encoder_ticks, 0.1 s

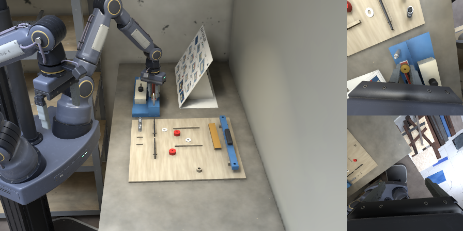R joints -19 8 3 64 -21 115 14, 380 -230 520, 0 0 -100, 0 -100 0, 110. L joints 73 19 7 105 -16 38 -143, 202 572 89, 0 0 -100, -100 -6 0, 24. Torso joints 594. Base. Camera 1055 -919 1138, -37 74 -56, 89 45 0
1830,2139,2082,2775,1811,3351,2212,110,2882,2268,2127,3242,1866,2485,422,24,594,0,0,2048

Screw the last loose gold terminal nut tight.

1830,2138,2082,2776,1810,3351,2212,110,2932,2269,2185,3244,1840,2486,171,39,594,0,0,2048
